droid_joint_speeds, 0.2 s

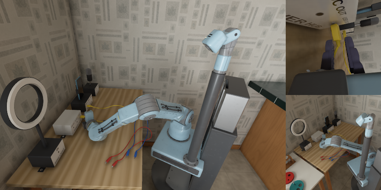R joints -73 56 -40 97 -98 55 47, 601 322 34, 91 -41 -13, 8 -13 99, 20. Torso joints 349. Base. Camera -25 825 631, 37 -79 -49, -89 -45 5

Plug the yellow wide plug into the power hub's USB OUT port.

[0.01, -0.02, 0.00, 0.02, -0.02, -0.03, 0.06, 1.00, 0.000, 0.000, 0.000, 0.00]
